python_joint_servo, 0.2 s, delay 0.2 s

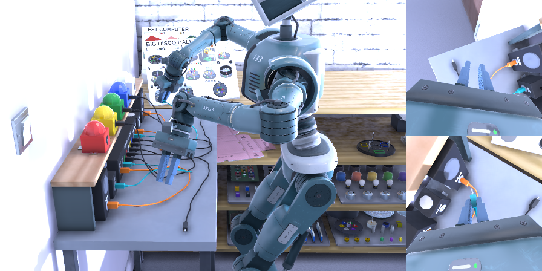R joints 105 61 -115 119 -120 84 -73, 466 -340 106, 35 -36 -86, -72 -70 0, 12. L joints 111 81 -115 128 61 -92 103, 395 417 137, 28 41 -86, 83 -56 1, 20. Torso joints 399. Base. Camera 271 1647 780, 1 -92 -39, -100 -1 -1
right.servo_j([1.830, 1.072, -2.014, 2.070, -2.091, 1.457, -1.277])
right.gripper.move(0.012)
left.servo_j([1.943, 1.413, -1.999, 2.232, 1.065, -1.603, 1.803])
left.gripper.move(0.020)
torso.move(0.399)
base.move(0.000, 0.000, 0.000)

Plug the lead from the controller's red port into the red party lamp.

right.servo_j([1.781, 1.067, -2.036, 2.103, -2.187, 1.292, -1.462])
right.gripper.move(0.000)
left.servo_j([1.907, 1.422, -2.062, 2.232, 1.061, -1.687, 2.105])
torso.move(0.401)
